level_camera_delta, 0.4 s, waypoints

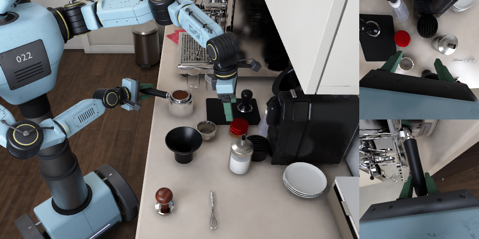R -133 763 1029, 65 35 67, -13 93 -35, 30. L 150 645 774, 19 98 -7, -23 -2 -97, 84. Camera 1721, -1 67 75, 100 2 0

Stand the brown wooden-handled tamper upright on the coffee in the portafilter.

R500500500500500501470 L437497424499506496500
